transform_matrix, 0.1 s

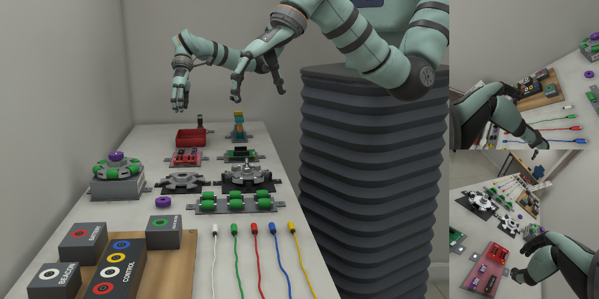R 423 -319 157, -1 0 -100, 71 70 -1, 34, tips 13 20 103, 17 64 105, 4 69 104. L 520 213 281, 0 0 -100, -100 0 0, 81, tips 13 10 103, 18 -89 104, 3 -90 105. Base. Camera 955 832 409, -48 -83 -29, -86 51 -3
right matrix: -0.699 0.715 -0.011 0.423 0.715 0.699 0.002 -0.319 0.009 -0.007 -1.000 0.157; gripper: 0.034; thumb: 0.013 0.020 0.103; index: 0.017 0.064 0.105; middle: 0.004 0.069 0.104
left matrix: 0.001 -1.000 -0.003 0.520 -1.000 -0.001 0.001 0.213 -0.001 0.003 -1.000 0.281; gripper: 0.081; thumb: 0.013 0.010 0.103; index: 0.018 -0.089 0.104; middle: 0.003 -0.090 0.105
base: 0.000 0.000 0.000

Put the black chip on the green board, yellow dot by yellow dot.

right matrix: -0.813 0.583 -0.004 0.425 0.583 0.813 0.000 -0.329 0.003 -0.002 -1.000 0.109; gripper: 0.046; thumb: 0.012 0.008 0.104; index: 0.017 0.070 0.106; middle: 0.004 0.071 0.105
left matrix: 0.000 -1.000 -0.002 0.520 -1.000 0.000 0.002 0.213 -0.002 0.002 -1.000 0.281
